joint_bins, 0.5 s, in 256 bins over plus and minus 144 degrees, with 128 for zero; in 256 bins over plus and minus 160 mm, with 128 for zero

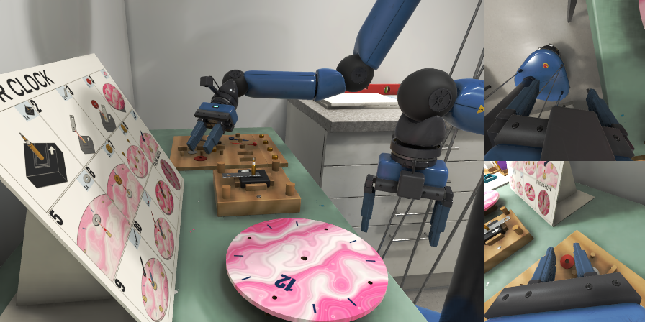R joints 6 17 74 53 -71 104, 628 -105 896, 41 72 -56, 87 -49 0, 36. L joints -2 -25 126 0 -102 66, 281 208 851, 0 0 -100, 90 -43 0, 94. Torso joints 728. Base. Camera 574 682 1157, -6 -93 -36, -100 6 1

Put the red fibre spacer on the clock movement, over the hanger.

128 128 125 129 130 125 97 128 128 128 128 128 128 255 128 128 128 128
